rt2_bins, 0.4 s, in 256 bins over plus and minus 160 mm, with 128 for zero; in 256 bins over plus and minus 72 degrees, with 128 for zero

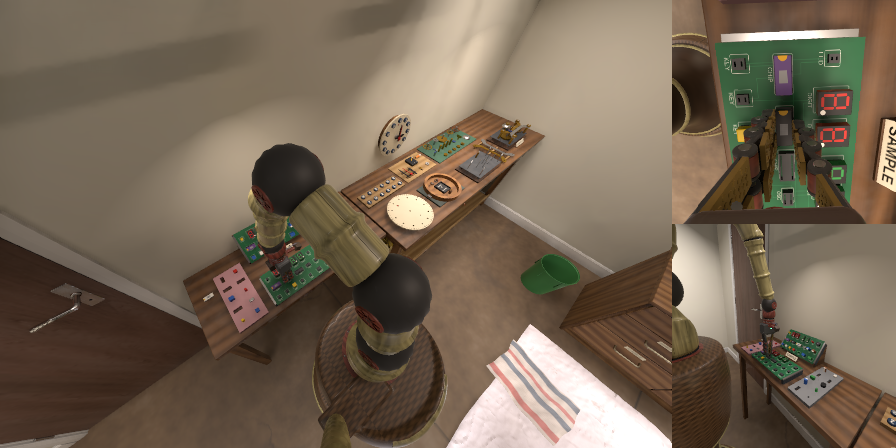R 459 61 70, 0 0 -100, 100 -1 0, 16. Base. Camera 34 146 959, 45 -38 -81, -64 -77 0

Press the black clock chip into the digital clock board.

0 129 126 127 128 128 128 237 128 128 128
